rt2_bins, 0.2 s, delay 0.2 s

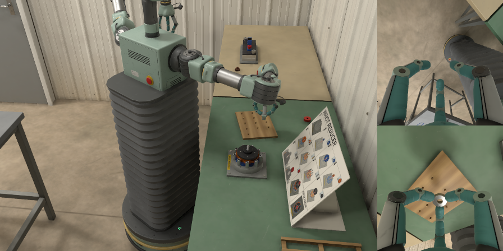R 297 -450 947, 1 0 -100, -88 48 -1, 23, tips 0 -21 132, 17 9 132, -17 9 132. L 354 250 1196, 0 0 -100, 23 -97 0, 45, tips 0 31 147, 27 -15 147, -27 -15 147. Base. Camera -998 -1204 1965, 58 57 -59, 68 -73 -4

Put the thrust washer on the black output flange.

0 92 115 136 128 128 128 240 128 128 128 128 128 128 128 128 128 128 128 128 128 128 128 174 128 128 128 128 128 128 128 128 128 128 128 128
